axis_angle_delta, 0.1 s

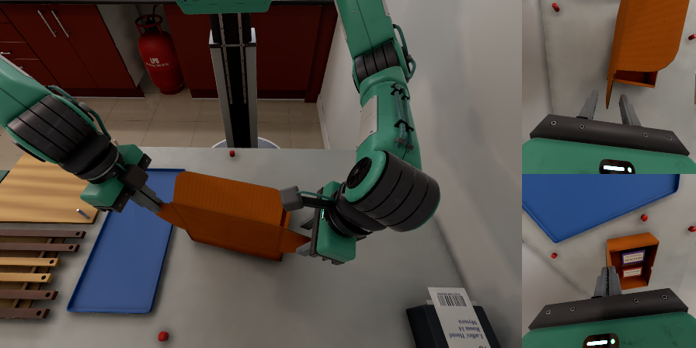R 624 -151 194, 6 31 -95, -96 27 3, 2. L 711 140 193, -12 -29 -95, -95 30 3, 40. Base. Camera 868 49 619, -58 4 -81, 6 100 0

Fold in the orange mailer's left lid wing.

right position: 0.0 0.0 0.0; rotation: 0.60 0.67 0.44 0.1; gripper: 0.0
left position: 0.0 0.0 0.0; rotation: 0.06 0.11 -0.99 0.5; gripper: 0.0
base: 0.0 0.0 0.0
